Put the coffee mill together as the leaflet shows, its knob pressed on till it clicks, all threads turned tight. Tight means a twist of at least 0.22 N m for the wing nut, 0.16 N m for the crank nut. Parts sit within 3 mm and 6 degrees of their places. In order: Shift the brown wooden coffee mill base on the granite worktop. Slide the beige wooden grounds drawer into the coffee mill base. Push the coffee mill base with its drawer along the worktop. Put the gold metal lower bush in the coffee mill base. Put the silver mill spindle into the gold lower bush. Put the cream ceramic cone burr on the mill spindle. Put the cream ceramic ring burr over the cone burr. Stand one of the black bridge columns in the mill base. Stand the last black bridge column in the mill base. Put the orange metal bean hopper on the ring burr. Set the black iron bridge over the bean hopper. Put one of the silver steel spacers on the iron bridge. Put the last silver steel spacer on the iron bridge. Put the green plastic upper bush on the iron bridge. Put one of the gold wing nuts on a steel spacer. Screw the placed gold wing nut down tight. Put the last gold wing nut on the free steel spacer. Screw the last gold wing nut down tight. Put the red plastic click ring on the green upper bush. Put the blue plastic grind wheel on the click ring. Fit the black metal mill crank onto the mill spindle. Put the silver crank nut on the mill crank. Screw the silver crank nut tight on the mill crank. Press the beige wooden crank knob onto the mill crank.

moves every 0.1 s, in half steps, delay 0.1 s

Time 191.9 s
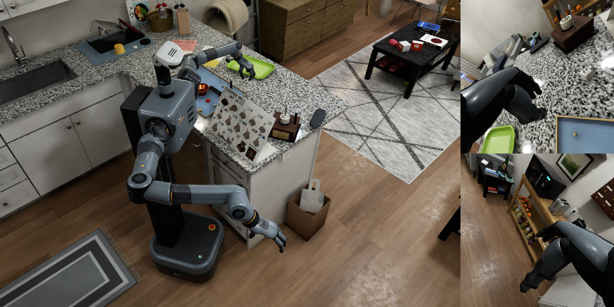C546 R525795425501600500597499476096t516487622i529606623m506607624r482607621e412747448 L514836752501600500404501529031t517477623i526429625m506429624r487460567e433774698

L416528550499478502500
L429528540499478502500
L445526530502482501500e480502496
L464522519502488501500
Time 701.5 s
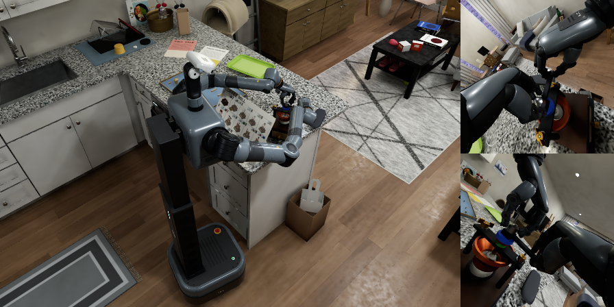C546 R590822652505582557506442581007t517533623i524556624m506555624r486543557e553785523 L572821660500600500405500469028t517476624i525431625m506432625r487460565e459783668

hold
hold
Rt499507498i500495498m500493497 L500490500t500502500i500498500m500498500
R498498499t500502499i500498499m500498499 L500478500
R498478499t500499500i500501500m500501500 L500472500t500501500
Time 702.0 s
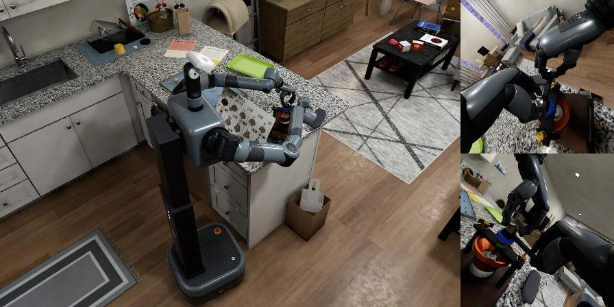C546 R590822652505582557506442581007t517533623i524557624m506555625r486543557e553785523 L572819660500600500405500469028t517476624i525431625m506431625r487459567e459783668

R498458496t500499500i500501500m500501500e514474486 L498474499
R499446494t500498500i500503500m500502499 L498474499
R499448494t500497500i500505500m500504500r500500501 L498476499
R500466497t500491500i501511500m500513500r500499505 L501484498
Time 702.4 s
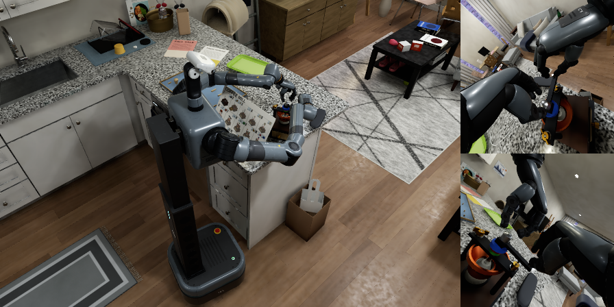C546 R590813651505582557506442581011t517531623i525558624m506557624r486543557e555781521 L571813660500600500405500469030t517476624i526430625m506430625r487459567e460781669

Rt500486501i501515501m500517501
R500500500t500489501i501512501m500514500r500499505
Rt500495501m500507500r500499505
Ri500503500r500499504
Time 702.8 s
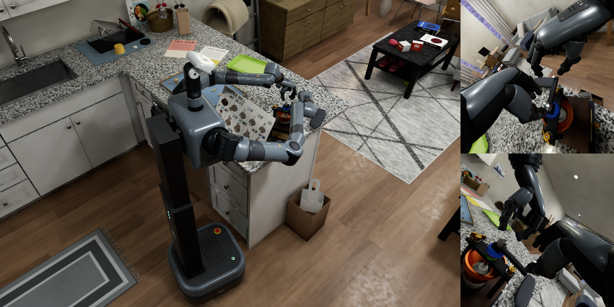C546 R590810651505582558506442581039t517518624i526573625m506574625r487542563e556779520 L572812660500600500405500469030t517476624i526430625m506430625r487459567e460780669

Rt500501500r500499503
hold
R500494500 L498494499
R500484500 L500484500
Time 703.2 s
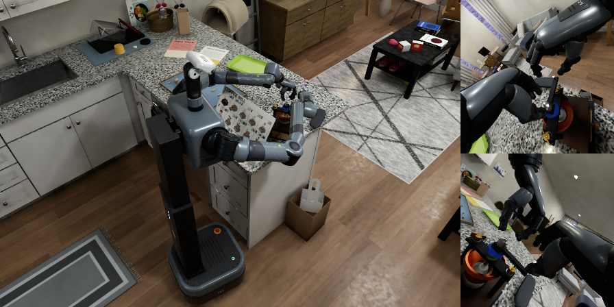C546 R590810650505582558506442581040t517518624i526575625m506575625r487540566e556779520 L572812660500600500405500469030t517476624i526430625m506430625r487459567e460780669

R500472500 L499472502
R500462500 L499462502
R498466499 L500466500
R498484499
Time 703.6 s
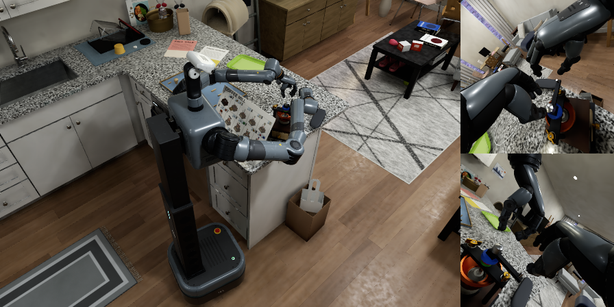C546 R590804651505582558506442581040t517518624i526575625m506575625r487540566e557777519 L572805660500600500405500469030t517476624i526430625m506430625r487459567e461778669

hold
hold
hold
hold
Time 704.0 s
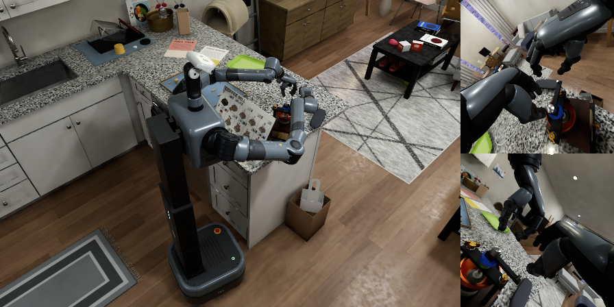C546 R590803650505582558506442581040t517518624i526575625m506575625r487540566e557777519 L572805660500600500405500469030t517476624i526430625m506430625r487459567e461777669

B496500500
B484500500
L497496497 B472500500
B468500501
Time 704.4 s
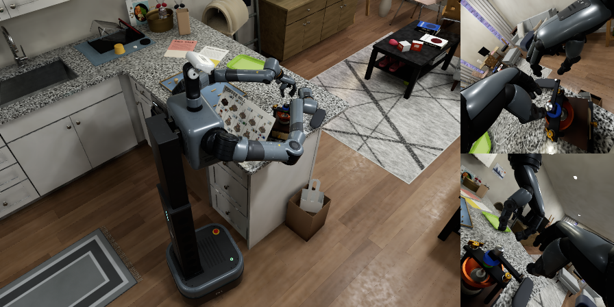C546 R588804649504582557507443582040t517518624i526575625m506575625r487540566e554777518 L569806659499600499405499469030t517476624i526430625m506430625r487459567e459777668

B477500501
B490500500
B499500495
B501500487
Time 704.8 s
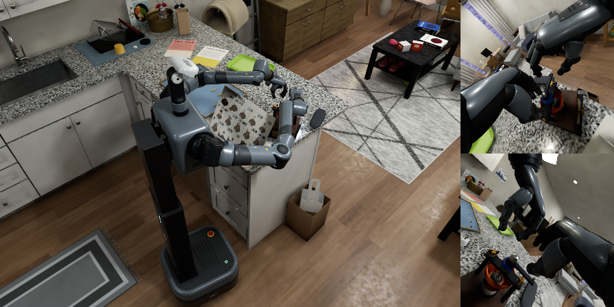C546 R576801643506581558505442581040t517518624i526575625m506575625r487540566e545777513 L557802653501600500405501469030t517476624i526430625m506430625r487459567e450777664

B501500478
R499498494 L499498494 B501500471
B500500465
L487490487 B499500459
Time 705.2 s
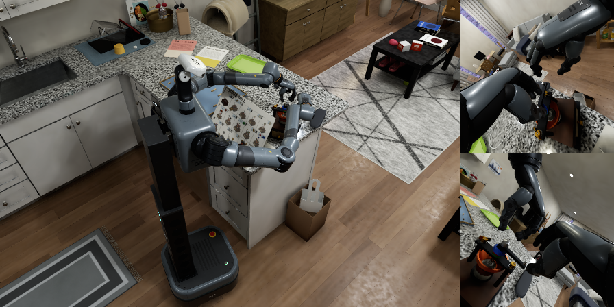C546 R587804635508582557512443581040t517518624i526575625m506575625r487540566e544777507 L570806646500600499403499476030t517476624i526430625m506430625r487459567e458777663

R497496495 B500500454
B500500448
B500500443
R503502500500502500500 L506502499 B500500438
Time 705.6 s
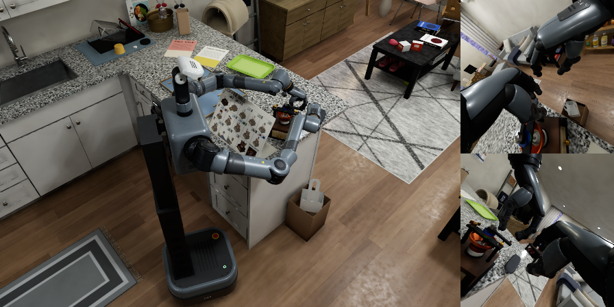C546 R598803610517582555524442578040t517518624i526575625m506575625r487540566e538777492 L582805624500600500400500490030t517476624i526430625m506430625r487459567e474777658

R497496495 B500500433
B500500428
B500500424
B500500422
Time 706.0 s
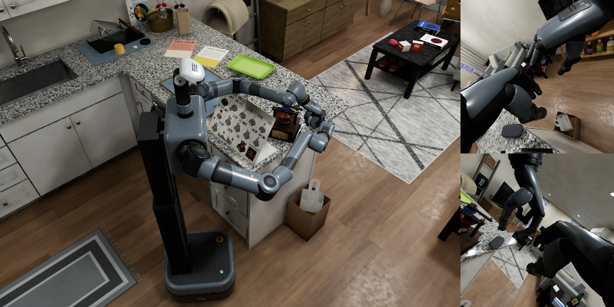C546 R609803574529582550540442571040t517518624i526575625m506575625r487540566e526777471 L597804590500600500401500511030t517476624i526430625m506430625r487459567e498777647

B500500420
L500500500 B500500418
L497498497500502500500 B500500417
B500500416
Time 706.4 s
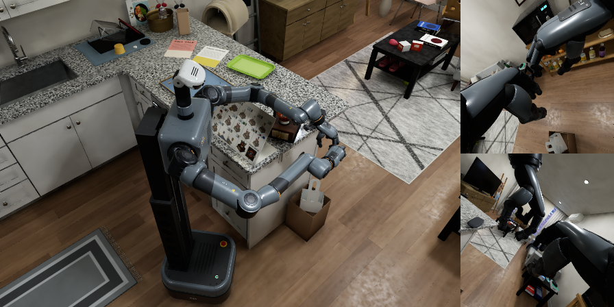C546 R613803529540582541556442559040t517518624i526575625m506575625r487540566e507777450 L605805549499600500406500535030t517476624i526430625m506430625r487459567e522777628

R497498497 B500500416
B500500417
B500500420
B500500422
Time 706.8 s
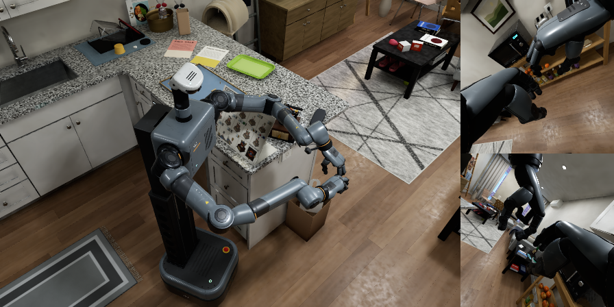C546 R604803484549582530569442543040t517518624i526575625m506575625r487540566e482777434 L601805505499600500419500558030t517476624i526430625m506430625r487459567e541777602

B500500424
B500500427
R499498502 B500500431
L500500503 B500500436
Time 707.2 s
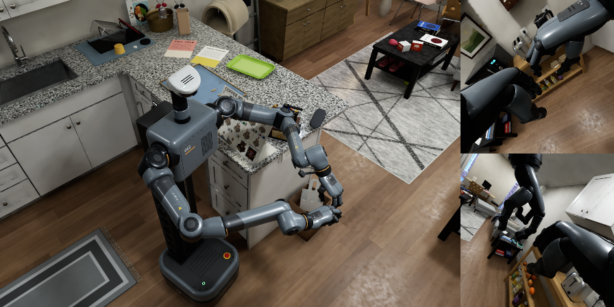C546 R587803446555582518577442526040t517518624i526575625m506575625r487540566e456777426 L589805467499600500434500575030t517476624i526430625m506430625r487459567e553777575

B500500442
B500500447
R502500504 B500500453
B500500459
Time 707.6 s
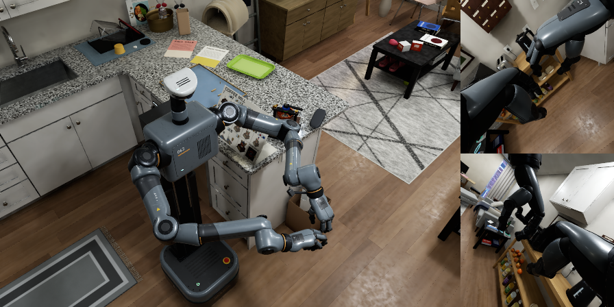C546 R568803421557582508581442512040t517518624i526575625m506575625r487540566e435777423 L574805441500600500449500586030t517476624i526430625m506430625r487459567e557777553

B500500465
L500500503500498500500 B500500471
R500500503 L502500504 B500500479
B500500486
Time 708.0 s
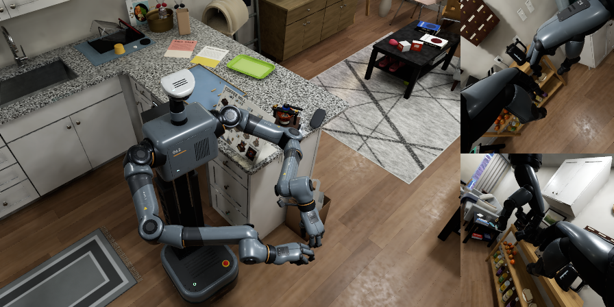C546 R555803407558582502581442504040t517518624i526575625m506575625r487540566e422777424 L563805427500600500457500590030t517476624i526430625m506430625r487459567e558777539

R503498503500498500500 L503498503 B500500493
R503498503 B496500498
B486500501
B472500501
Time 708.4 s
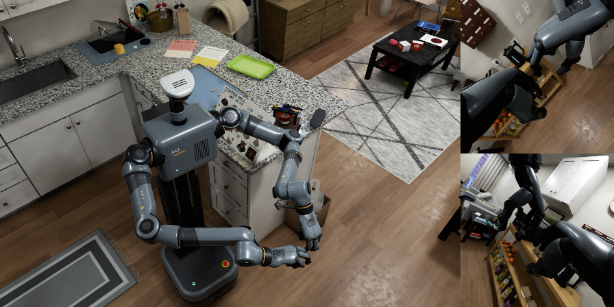C546 R553803406558582502582442503040t517518624i526575625m506575625r487540566e418776425 L560805425499600501459499591030t517476624i526430625m506430625r487459567e557777536

B459500501
B449500500
B443500500
R489492517 L489492517 B441500500
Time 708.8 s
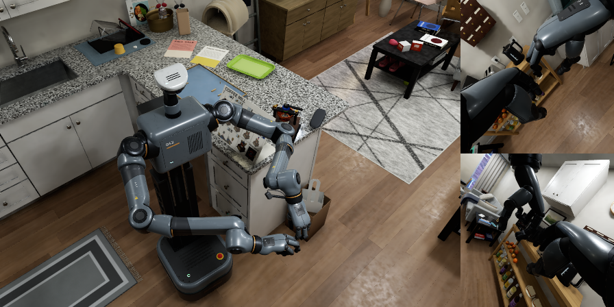C546 R543804421558582502582442503040t517518624i526575625m506575625r487540566e409776438 L551805441499600501459499591030t517476624i526430625m506430625r487459567e548777550

B444500500
B450500500
B460500500
B472500500
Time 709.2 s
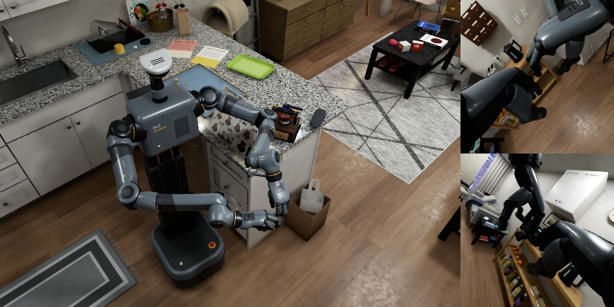C546 R528802444558581501581442503040t517518624i526575625m506575625r487540566e396777459 L535803464500600500459500591030t517476624i526430625m506430625r487459567e535777570

B486500500
B497500503
B501500511
B501500523
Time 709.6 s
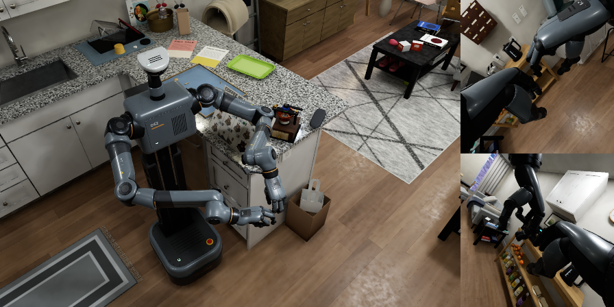C546 R526802448558581502581442504040t517518624i526575625m506575625r487540566e392777466 L534804467500600500458500591030t517476624i526430625m506430625r487459567e530777577

R504502501 L504502501 B500500534
B500500544
R502496510 B500500552
L501498506 B500500559
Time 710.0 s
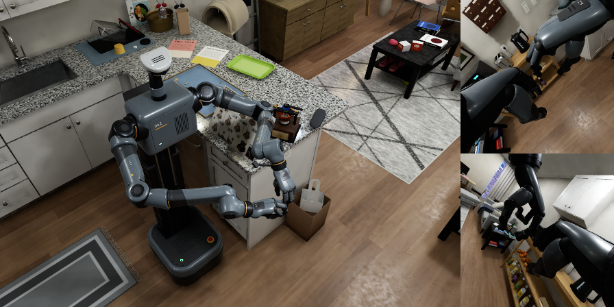C546 R541803462557581508581442512040t517518624i526575625m506575625r487540566e403777465 L546805482500600500448499586030t517476624i526430625m506430625r487459567e530777589

B500500565
B500500571
L502500501 B500500575
R500498503 B500500578
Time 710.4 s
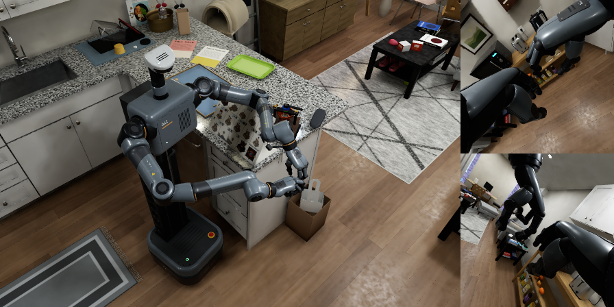C546 R562803492554582520576442529040t517518624i526575625m506575625r487540566e426777467 L563805513499600500432499573030t517476624i526430625m506430625r487459567e526777613

B500500579
R499498504 B500500579
B500500577
B500500574
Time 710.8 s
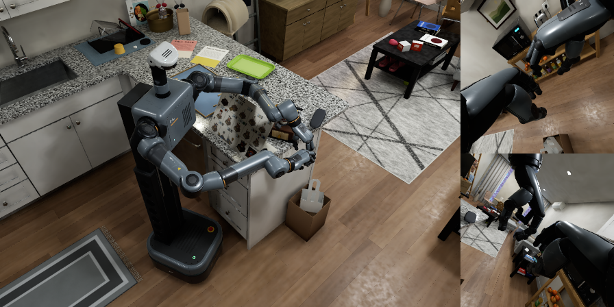C546 R579803533548582532567442546040t517518624i526575625m506575625r487540566e453777475 L575805554499600500416500555030t517476624i526430625m506430625r487459567e515777642

B500500569
B500500563
R497500497 B500500555
B500500547
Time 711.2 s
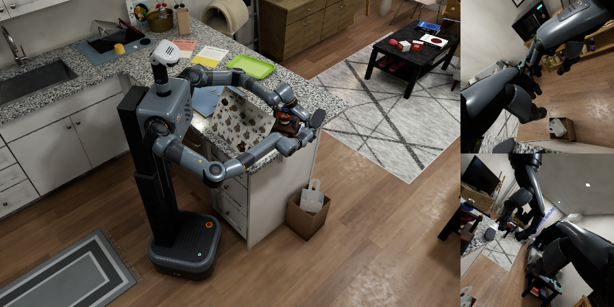C546 R585803570540582541556442559040t517518624i526575625m506575625r487540566e474777488 L577805589499600500407500536030t517476624i526430625m506430625r487459567e499777664

L498500496 B500500538
R499498494 B500500529
L499500494 B500500519
hold
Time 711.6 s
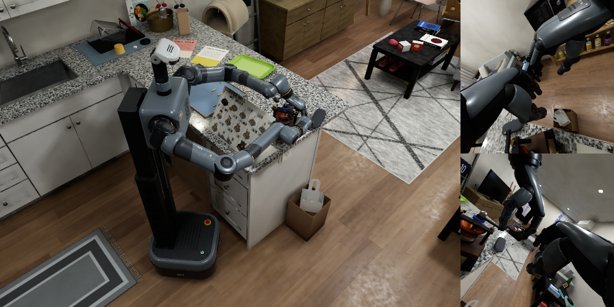C546 R585803589536582545550442565040t517518624i526575625m506575625r487540566e485777497 L575805608500600500403500526030t517476624i526430625m506430625r487459567e488777675

R500500497 L501498496
hold
hold
hold
